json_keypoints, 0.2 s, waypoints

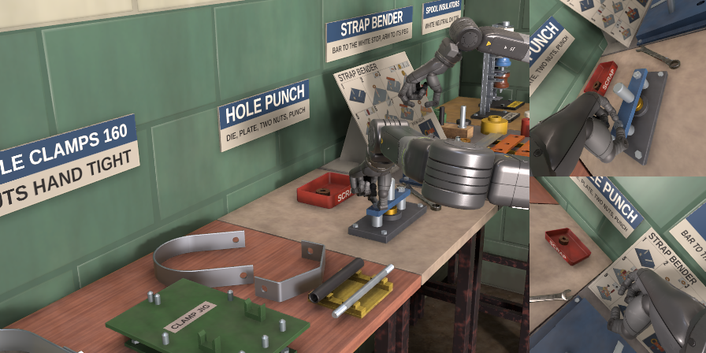R 530 -389 193, 0 0 -100, 100 0 0, 13, tips 17 27 106, 17 67 108, 6 44 74, -9 40 66, -21 39 59. L 553 8 58, 0 0 -100, -56 83 0, 5, tips 20 -32 107, 18 -61 108, 7 -43 64, -10 -41 57, -21 -41 52. Base. Camera 247 1334 606, 37 -87 -33, -92 -38 -4
{"right": {"points": [529.6, -389.8, 313.0, 513.1, -389.4, 193.0, 546.0, -389.5, 193.0], "thumb": [17.0, 27.4, 106.5], "index": [17.2, 66.9, 108.2], "middle": [6.3, 43.6, 73.8], "ring": [-9.4, 39.7, 65.5], "little": [-20.8, 39.4, 59.3]}, "left": {"points": [552.6, 7.4, 177.5, 545.7, 18.0, 57.6, 559.6, -2.8, 57.5], "thumb": [19.9, -31.9, 106.8], "index": [17.9, -60.5, 108.0], "middle": [6.8, -43.3, 64.5], "ring": [-9.5, -40.7, 57.2], "little": [-21.4, -40.7, 52.4]}, "base": [0.0, 0.0, 0.000]}

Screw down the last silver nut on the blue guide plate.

{"right": {"points": [529.6, -390.0, 313.3, 513.3, -389.6, 193.3, 545.7, -389.6, 193.3], "thumb": [16.9, 27.5, 106.5], "index": [16.9, 66.8, 108.2], "middle": [6.3, 43.6, 73.2], "ring": [-9.4, 39.7, 64.8], "little": [-20.6, 39.4, 59.4]}, "left": {"points": [553.9, 7.7, 176.4, 549.0, 15.8, 56.3, 558.3, -2.0, 56.4], "thumb": [18.4, -42.4, 101.4], "index": [20.2, -50.2, 102.7], "middle": [6.8, -44.3, 63.4], "ring": [-10.1, -41.4, 56.4], "little": [-20.9, -41.5, 51.1]}}
